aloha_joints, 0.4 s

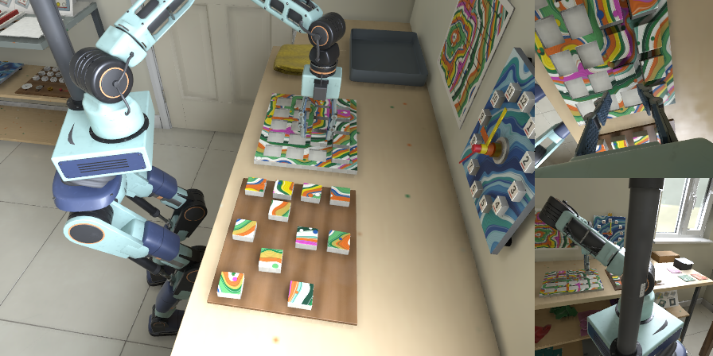R joints -39 60 -72 95 59 72 64, 552 -53 76, 0 -1 -100, 94 -34 0, 58. Torso joints 298. Camera 270 -843 712, 13 70 -70, 98 -18 -1
[-0.679, 1.043, -1.263, 1.651, 1.035, 1.260, 1.120, 0.42, 0.298]

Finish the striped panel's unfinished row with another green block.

[-0.600, 0.953, -1.305, 1.880, 1.007, 1.174, 0.845, 0.42, 0.298]
